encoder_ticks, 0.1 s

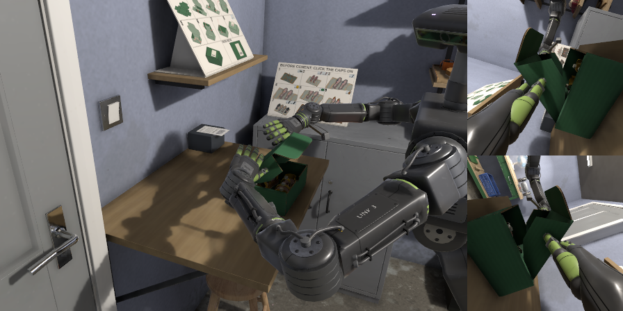R joints 57 58 -62 97 139 -39 -105, 537 -131 1019, 54 50 -68, -18 86 48, 29, tips 58 103 74, 26 140 101, 4 153 102, -18 145 98, -40 123 85. L joints 59 59 -67 104 132 -27 -97, 529 129 1015, 59 -45 -67, 12 87 -48, 30, tips 57 -104 74, 26 -144 96, 4 -154 102, -18 -145 98, -40 -123 85. Torso joints 444. Base. Camera 95 968 1515, 43 -80 -41, -88 -48 1
2695,2704,1345,3148,3626,1608,854,29,58,103,74,26,140,101,4,153,102,-18,145,98,-40,123,85,2719,2722,1287,3233,3545,1736,944,30,57,-104,74,26,-144,96,4,-154,102,-18,-145,98,-40,-123,85,444,0,0,2048

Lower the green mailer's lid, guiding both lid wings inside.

2616,2712,1400,3182,3637,1653,729,29,55,104,75,28,145,94,4,153,102,-17,144,98,-40,123,85,2635,2728,1342,3263,3558,1785,814,30,54,-105,74,28,-143,96,5,-153,102,-18,-144,97,-39,-122,85,445,0,0,2048
